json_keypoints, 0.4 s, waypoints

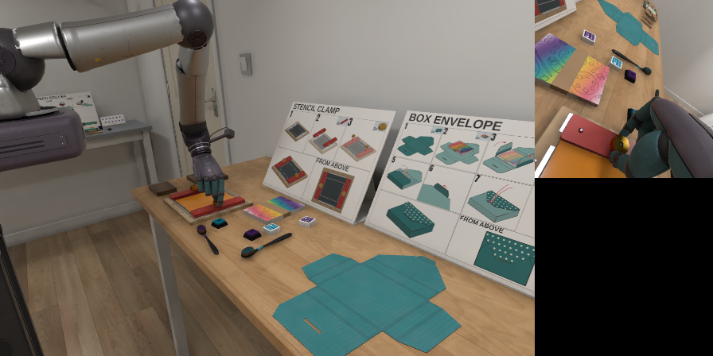R 460 37 38, 0 0 -100, -15 -99 0, 11, tips 16 29 124, 15 64 125, 7 45 63, -10 43 56, -22 42 51. Base. Camera 68 -863 419, 50 80 -32, 83 -55 -8
{"arm": {"points": [460.4, 36.8, 158.1, 462.1, 51.8, 38.1, 457.6, 21.4, 38.2], "thumb": [16.2, 28.6, 123.6], "index": [15.2, 63.7, 124.9], "middle": [6.7, 45.1, 62.7], "ring": [-10.0, 42.9, 56.0], "little": [-21.9, 41.7, 50.9]}, "base": [0.0, 0.0, 0.000]}

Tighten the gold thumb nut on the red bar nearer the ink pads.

{"arm": {"points": [461.3, 35.8, 160.1, 464.3, 44.9, 40.1, 458.9, 25.7, 40.1], "thumb": [24.7, 68.4, 103.8], "index": [23.2, 26.4, 104.9], "middle": [6.6, 44.7, 63.1], "ring": [-10.5, 41.4, 56.5], "little": [-21.5, 41.6, 51.0]}, "base": [-0.2, -0.1, 0.000]}
